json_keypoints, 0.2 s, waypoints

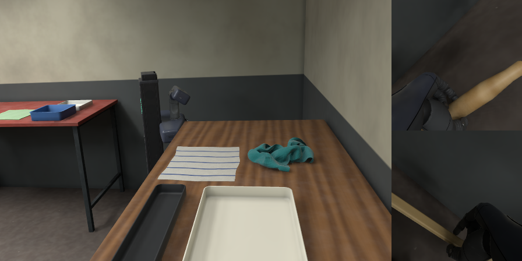R 573 -109 330, 0 0 -100, 97 -26 0, 10, tips 15 30 124, 15 64 125, 7 45 63, -10 43 56, -22 41 51. L 481 -100 43, 0 0 -100, -89 45 0, 15, tips 15 -25 124, 15 -67 125, 7 -44 68, -10 -40 60, -21 -40 54. Base. Camera -200 -2253 1351, 15 95 -28, 98 -17 -6
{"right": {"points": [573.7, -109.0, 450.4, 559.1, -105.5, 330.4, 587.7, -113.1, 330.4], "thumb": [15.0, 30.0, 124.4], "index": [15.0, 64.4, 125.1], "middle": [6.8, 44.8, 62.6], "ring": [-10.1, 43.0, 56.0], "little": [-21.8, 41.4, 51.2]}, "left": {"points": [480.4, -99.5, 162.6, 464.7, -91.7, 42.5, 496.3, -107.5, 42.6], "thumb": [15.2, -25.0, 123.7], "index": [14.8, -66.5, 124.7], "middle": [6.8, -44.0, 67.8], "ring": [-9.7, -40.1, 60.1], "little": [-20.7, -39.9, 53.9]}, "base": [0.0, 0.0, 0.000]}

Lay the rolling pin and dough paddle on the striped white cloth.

{"right": {"points": [573.7, -108.5, 450.5, 563.7, -106.4, 330.6, 583.1, -111.6, 330.5], "thumb": [17.1, 49.5, 117.8], "index": [18.1, 45.8, 118.7], "middle": [6.8, 44.3, 62.9], "ring": [-10.4, 42.4, 56.1], "little": [-21.1, 40.5, 51.8]}, "left": {"points": [479.9, -100.1, 193.9, 470.5, -95.5, 73.9, 489.0, -104.7, 73.9], "thumb": [17.2, -48.7, 116.0], "index": [18.3, -44.1, 117.0], "middle": [6.8, -44.0, 64.8], "ring": [-9.8, -41.0, 57.1], "little": [-20.7, -39.9, 51.9]}, "base": [-0.1, 0.0, 0.000]}
